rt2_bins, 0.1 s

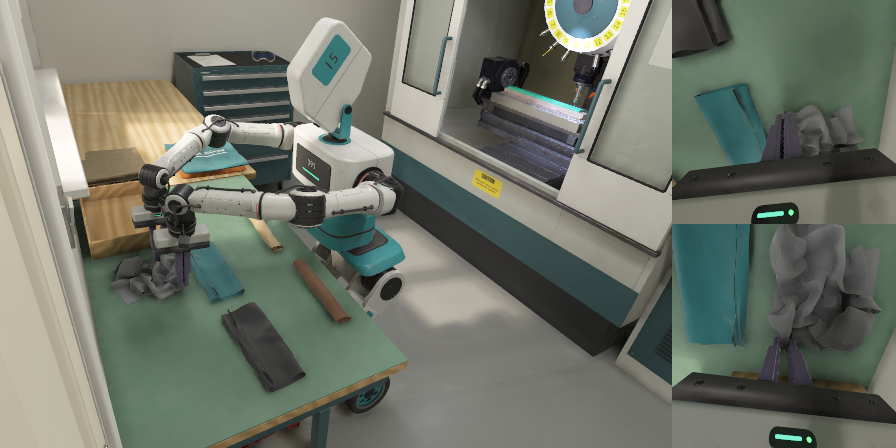R 606 -87 14, 4 0 -100, 100 -6 4, 14. L 594 95 42, 4 -9 -100, 99 -10 5, 3. Base. Camera 843 1100 837, -51 -69 -51, -83 55 8

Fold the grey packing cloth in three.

0 128 128 128 128 127 128 242 128 128 128 128 128 128 255 128 128 128
